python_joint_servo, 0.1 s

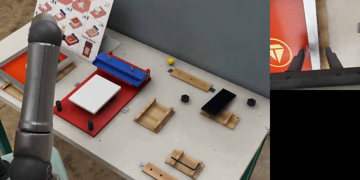R joints -58 45 24 87 -21 53 60, 207 563 34, 0 0 -100, 47 -88 0, 50. Torso joints 498. Base. Camera 78 -660 1121, 27 65 -71, 92 -39 0
arm.servo_j([-1.008, 0.778, 0.414, 1.513, -0.360, 0.927, 1.047])
arm.gripper.move(0.050)
torso.move(0.498)
base.move(0.000, 0.000, 0.000)

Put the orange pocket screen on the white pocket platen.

arm.gripper.move(0.010)
